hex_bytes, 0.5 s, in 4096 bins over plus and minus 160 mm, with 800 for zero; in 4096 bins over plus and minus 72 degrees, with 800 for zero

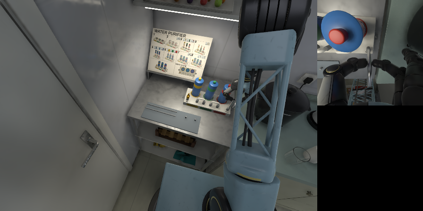R 483 734 575, 4 100 -7, 95 -6 -32, 10, tips 0 -19 158, 30 96 176, 0 14 160, -30 103 173. Base. Camera 1673, 0 81 59, 100 0 0

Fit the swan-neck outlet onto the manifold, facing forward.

800800800800800800D298007C580080093A7368008658008008B776F800800800
